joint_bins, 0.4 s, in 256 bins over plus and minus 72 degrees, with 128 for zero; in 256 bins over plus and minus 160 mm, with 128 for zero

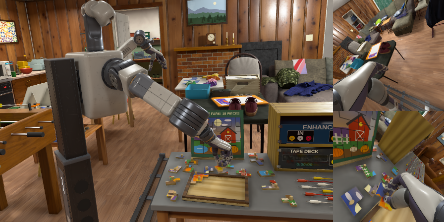R joints 16 72 -53 120 14 -64 89, 431 -368 69, 1 -1 -100, 90 -43 1, 3, tips 15 39 124, 24 56 125, 6 57 125, -10 42 58, -22 41 52. L joints 75 57 -44 110 66 -98 40, 551 295 446, 0 0 -100, -100 0 0, 96, tips 15 12 123, 21 -106 124, 4 -106 125, -13 -107 122, -28 -104 102. Torso joints 754. Base. Camera -388 -1172 611, 54 80 -25, 82 -57 -6

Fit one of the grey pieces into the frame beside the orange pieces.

120 127 128 138 121 103 156 0 128 128 128 128 128 128 128 128 128 128 128 128 128 128 128 128 128 128 128 128 128 128 255 128 128 128 128 128 128 128 128 128 128 128 128 128 128 128 128 128 128 128
